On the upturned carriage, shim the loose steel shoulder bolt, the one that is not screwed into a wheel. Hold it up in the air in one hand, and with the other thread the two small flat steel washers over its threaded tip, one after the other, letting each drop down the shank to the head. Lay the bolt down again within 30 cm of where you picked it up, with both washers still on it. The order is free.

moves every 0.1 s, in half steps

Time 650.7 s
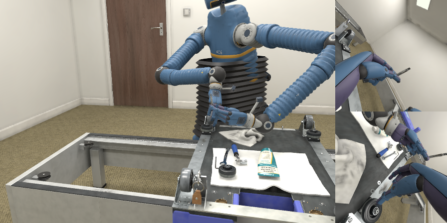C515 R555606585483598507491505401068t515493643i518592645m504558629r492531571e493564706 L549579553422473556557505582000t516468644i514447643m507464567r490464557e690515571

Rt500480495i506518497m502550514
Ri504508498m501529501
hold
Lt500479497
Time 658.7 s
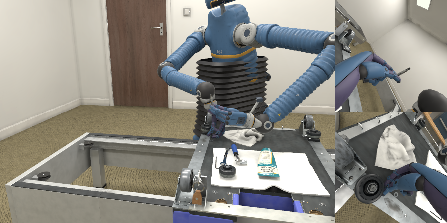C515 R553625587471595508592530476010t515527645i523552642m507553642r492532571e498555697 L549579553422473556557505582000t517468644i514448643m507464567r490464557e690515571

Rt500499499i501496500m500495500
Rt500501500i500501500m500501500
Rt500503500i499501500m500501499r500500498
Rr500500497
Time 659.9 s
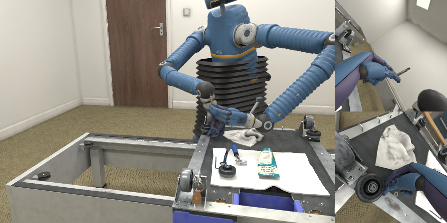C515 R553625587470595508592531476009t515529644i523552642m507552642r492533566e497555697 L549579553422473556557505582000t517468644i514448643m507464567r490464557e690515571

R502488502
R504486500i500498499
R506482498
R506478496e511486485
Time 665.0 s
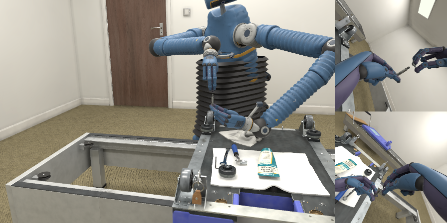C515 R548558554497596474475474407008t515529644i524552642m507552642r492533566e486518694 L549579553425460552556502583000t516468644i514448643m507464566r490464557e688521571

hold
R500500498
R500506496
R500508498
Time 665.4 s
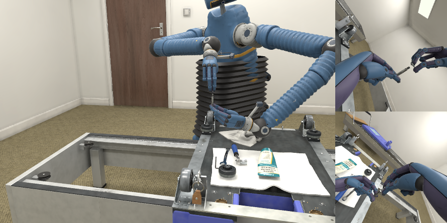C515 R548559553497597474475474407008t515529644i524552642m507552642r492533566e487519694 L549579553425460552556502583000t516468644i514448643m507464566r490464557e688521571

R500506502
R500504502
hold
hold
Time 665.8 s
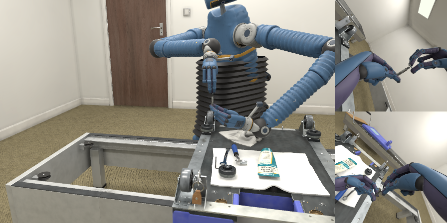C515 R548561553497596474475474407008t515529644i524552642m507552642r492533566e487520694 L549579553425460552556502583000t516468644i514448643m507464566r490464557e688521571

hold
R502498504
R502500504
R500502504
R500502502
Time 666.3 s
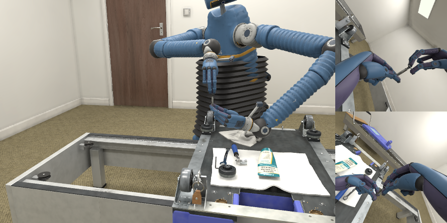C515 R548562553497596474475474407008t515529644i524552642m507552642r492533566e487521694 L549579553425460552556502583000t516468644i514448643m507464566r490464557e688521571

R500502502
R500502504
R500502504
R500502502
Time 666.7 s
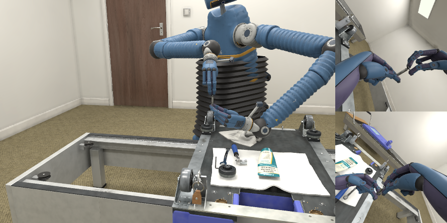C515 R548563553497596474475474407008t515529644i524552642m507552642r492533566e487522694 L549579553425460552556502583000t516468644i514448643m507464566r490464557e688521571

R500502502
hold
R500498502
hold
hold
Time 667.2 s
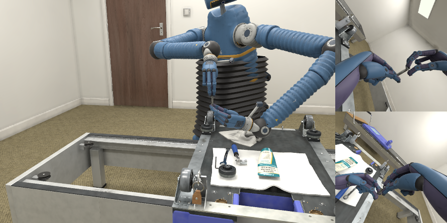C515 R547564553497596474475474407008t515529644i524552642m507552642r492533566e487522694 L549579553425460552556502583000t516468644i514448643m507464566r490464557e688521571

hold
Rt501501500i500499500
Rt501500500i500501500
Rt500499500m500501500
Ri500501500
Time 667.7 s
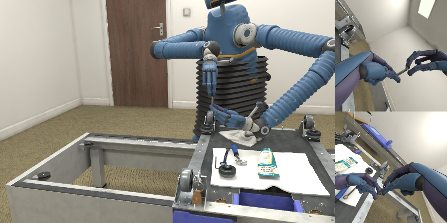C515 R547564553497596474475474407009t516529644i524553642m507552641r492533566e487522694 L549579553425460552556502583000t516468644i514448643m507464566r490464557e688521571

Rt499498500i500501500m500502500
Rt500498500i500502500m500502500
Rt500494500i500506500m500506500r500500502
Rt500495500i500506500m500507500r500499503
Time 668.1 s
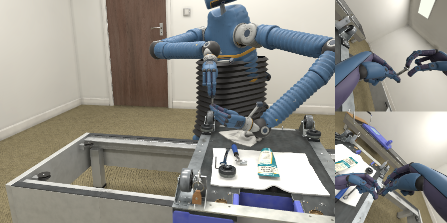C515 R547564553497596474475474407017t515525644i524557642m507556641r492532567e487522694 L549579553425460552556502583000t516468644i514448643m507464566r490464557e688521571

Rr500499503
Ri500502500r500499502
hold
Rr500500501
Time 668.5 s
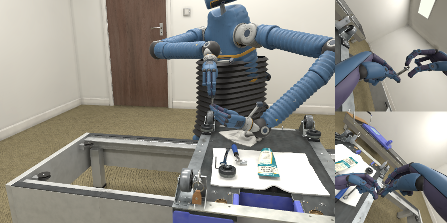C515 R547564553497596474475474407022t515523644i524560642m507561642r492531570e487522694 L549579553425460552556502583000t516468644i514448643m507464566r490464557e688521571

hold
hold
R498502502
R494508500
R492512500e506508498
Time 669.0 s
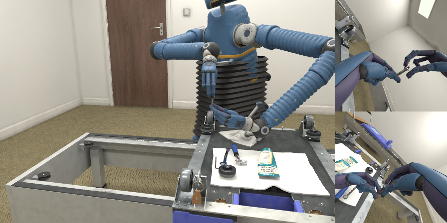C515 R547566553497596474475474407022t515523644i524560642m507561642r492532570e487523694 L549579553425460552556502583000t516468644i514448643m507464566r490464557e688521571

R492514502e504508498
R494512504
R496508504
R498500504
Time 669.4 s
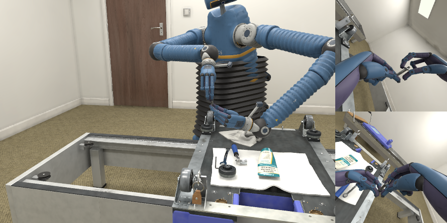C515 R545569553497596474475474407022t515523644i524560642m507561642r492532570e486524695 L549579553425460552556502583000t516468644i514448643m507464566r490464557e688521571

R500496506
R502494508
hold
R500492506
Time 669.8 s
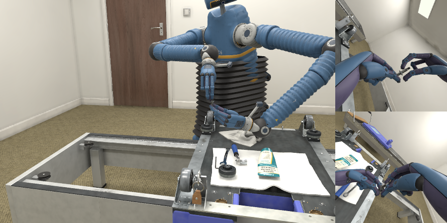C515 R546569554497596474475474407022t515523644i524560642m507561642r492532570e486524695 L549579553425460552556502583000t516468644i514448643m507464566r490464557e688521571

hold
hold
R500494500
R500494496
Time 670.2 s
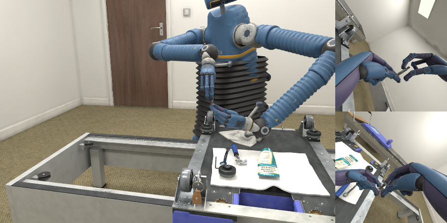C515 R546568554497596474475474407022t515523644i524560642m507561642r492532570e485524695 L549579553425460552556502583000t516468644i514448643m507464566r490464557e688521571

R502492494
R502490496
R504488498
hold
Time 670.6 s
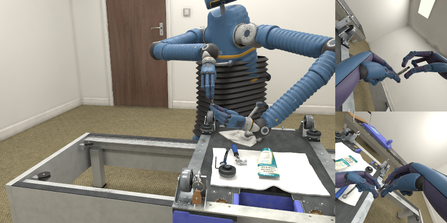C515 R546567553497596474475474407022t515523644i524560642m507561642r492532570e486524694 L549579553425460552556502583000t516468644i514448643m507464566r490464557e688521571

R502494500
hold
hold
R486482507t500501500i500499500m500499500
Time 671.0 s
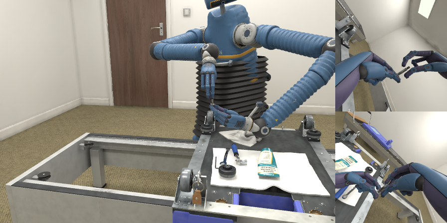C515 R546567553497597474475474407022t515523644i524560642m507561642r492532570e487523694 L549579553425460552556502583000t516468644i514448643m507464566r490464557e688521571

R475468513t500503500
R474466538500504502500t500507500i499497499m500498499r500500498e475484519
R485476563498506504500t500501500i500500501m500501500r500500501e467488526
R502506576498510506500t500498500i500500501m500499501r500500501e472508528
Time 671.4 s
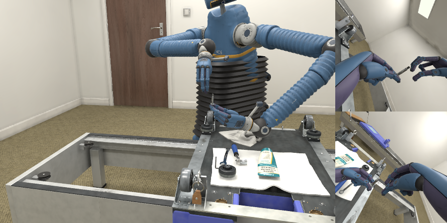C515 R541561562494596473472472408017t515527644i523559642m507560641r492531570e480520699 L549579553425460552556502583000t516468644i514448643m507464566r490464557e688521571

R514542575498516506500e485532519
R517572557498520504500e502552508
R516592537496520504500i500500499e522590503
R515600525496520502500e536622504 L500494502
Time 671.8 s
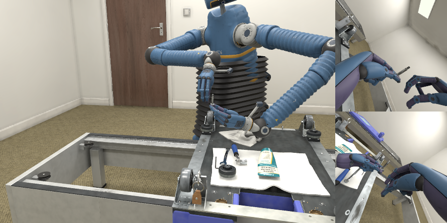C515 R544578573487595472460469413019t515525644i524559642m507559642r492532571e479531703 L549579553425460552556502583000t516468644i514448643m507464566r490464557e688521571

R517602523496520502500e549640509 Lt499478497
R517602513498520502500e556626507
R514598503498518502500e566618506
R512590497498516502500e562594505
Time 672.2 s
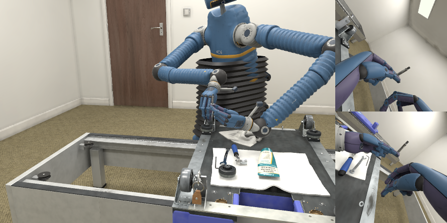C515 R547601575483595473449468420020t515524644i524559642m507559642r492532571e489558706 L549579553425460552556502583000t516468644i514448643m507464566r490464557e688521571

R512580495498514500500e560582503
R510562493500510500500e558572505
R506552496500508502500e546554503
R504534496498506502500
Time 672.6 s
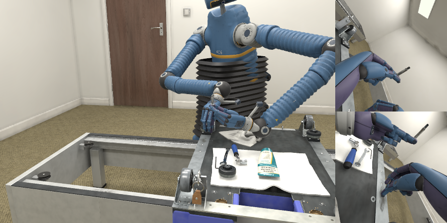C515 R549614573480595474443468424020t515524644i524559642m507559642r492532571e500573707 L549579553425460552556502583000t516468644i514448643m507464566r490464557e688521571

R504522498498504500500
R502508500500502500500
hold
hold
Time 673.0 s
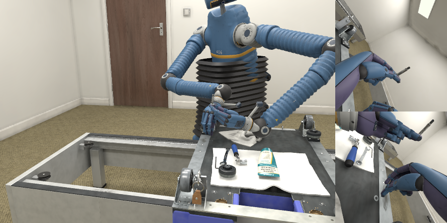C515 R549617573480595474442468425020t515524644i524559642m507559642r492532571e502575707 L549579553425460552556502583000t516468644i514448643m507464566r490464557e688521571

R500506502
R500514504
R500518504
R500516502
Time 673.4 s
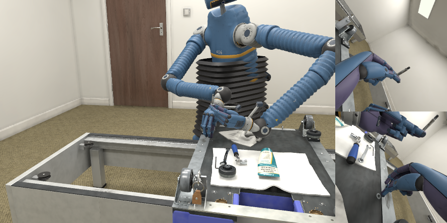C515 R549620573480595474442468425020t515524644i524559642m507559642r492532571e502576708 L549579553425460552556501583000t516468644i514448643m507464566r490464557e688521571

R500514500
R500510500e516520505
R502506502e522526507
R500506502e520526507
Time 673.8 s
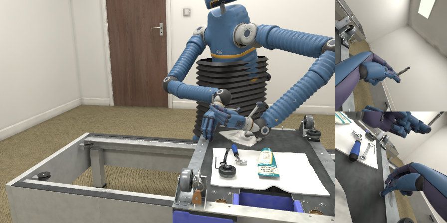C515 R549623573480595474442468425020t515524644i524559642m507559642r492532571e505580709 L549579553425460552556502583000t516468644i514448643m507464566r490464557e688521571

R500502502e514514503
R500502502e510508501
hold
R500502502t500498500
hold
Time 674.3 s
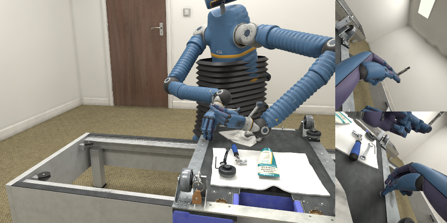C515 R549624573480595474442468425019t515526644i524559642m507559642r492532571e506582710 L549579553425460552556502583000t516468644i514448643m507464566r490464557e688521571

hold
R498504500504500498500t500497500
R496504498510500493500
R498504498514500491500
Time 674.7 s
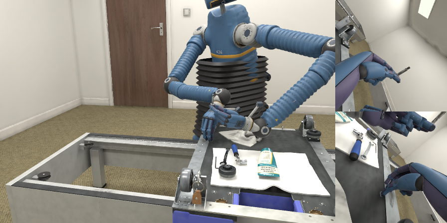C515 R549624573484596479441474424019t515526644i524559642m507559642r492532571e507582709 L549579553425460552556502583000t516468644i514448643m507464566r490464557e688521571

R498504500512500491500t500496500
R500502504508504494500
R505502510502508498500
R509500516500512500500t500495500 L500494502
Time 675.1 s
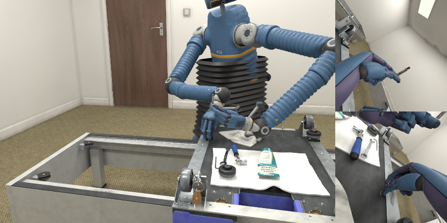C515 R550624574487598484437479425018t515526644i524559642m507559642r492532571e508582708 L549579553425460552556502583000t516468644i514448643m507464566r490464557e688521571

R513500519500516502500t500495500
R517500523500522502500t500495500e528510492
R520502529500526500500t500495500e532512490
R520502529500526500500
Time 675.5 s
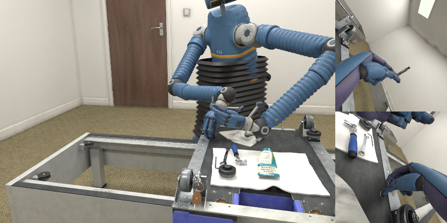C515 R553624579485598486426480436019t515525644i524559642m507559642r492532571e512584707 L549579553425460552556502583000t516468644i514448643m507464566r490464557e688521571

R520502527500524502500t500495500
R517502523500522502500
R515502519500518502500
R511502515500514502500t500494500
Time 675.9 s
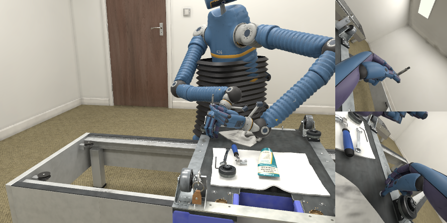C515 R556624583482598488417479448020t515525645i524559642m507559642r492532571e518587707 L549579553425460552556502583000t516468644i514448643m507464566r490464557e688521571

R507502514500510500500
hold
Rt499495499
hold
